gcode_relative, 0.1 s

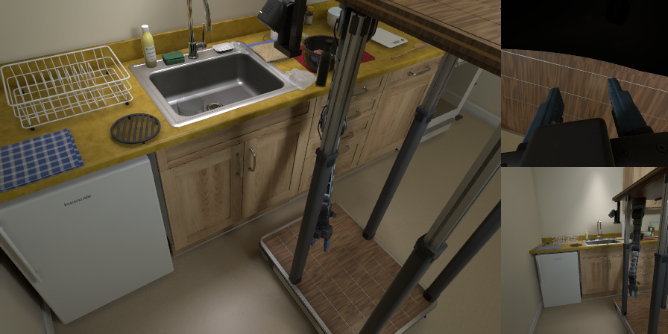R 72 153 373, -24 3 -97, 91 35 -21, 56. Camera -497 946 1723, 60 -40 -69, -53 -85 4

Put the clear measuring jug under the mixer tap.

G4 P0
